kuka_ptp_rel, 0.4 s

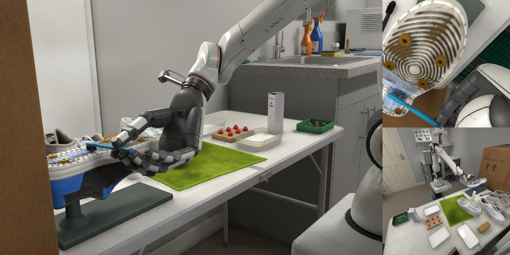R joints -18 -3 130 47 69 54, 425 375 871, 2 100 0, -13 1 -99, 0, tips 22 54 176, 31 74 177, 6 75 178, -17 75 174, -39 74 155. Torso joints 282. Base. Camera -112 767 1072, 66 -71 -24, -74 -67 -3

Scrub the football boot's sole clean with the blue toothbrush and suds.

PTP_REL {A1 -0.46, A2 -0.94, A3 1.50, A4 1.41, A5 -1.79, A6 -1.08}
SET_thumb({thumb_x 1.4, thumb_y 0.9, thumb_z 0.0})
SET_ring({ring_x -0.4, ring_y -1.0, ring_z -1.0})
